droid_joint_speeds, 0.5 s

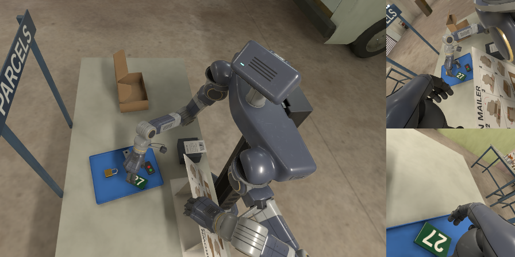R joints 24 24 -55 99 32 -77 -17, 443 -3 80, -1 0 -100, 58 82 -1, 70, tips 15 5 125, 23 89 125, 6 89 125, -10 41 66, -21 39 60. L joints 105 82 -44 119 132 -104 -30, 241 304 378, 0 0 -100, -50 86 0, 61, tips 15 -9 124, 21 -85 125, 4 -85 125, -13 -85 122, -27 -87 109. Torso joints 598. Base. Camera 418 474 1117, -22 -55 -80, -97 18 15

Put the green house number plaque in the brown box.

[0.01, -0.03, -0.07, -0.10, -0.02, 0.13, -0.02, 0.27, 0.000, 0.000, 0.000, 0.000, 0.000, 0.000, 0.000, 0.000, 0.000, 0.000, 0.000, 0.000, 0.000, 0.000, 0.000, 0.00, 0.00, 0.00, 0.00, 0.00, 0.00, 0.00, 0.37, 0.000, 0.000, 0.000, 0.000, 0.000, 0.000, 0.000, 0.000, 0.000, 0.000, 0.000, 0.000, 0.000, 0.000, 0.000, -0.001, 0.000, 0.000, 0.000]
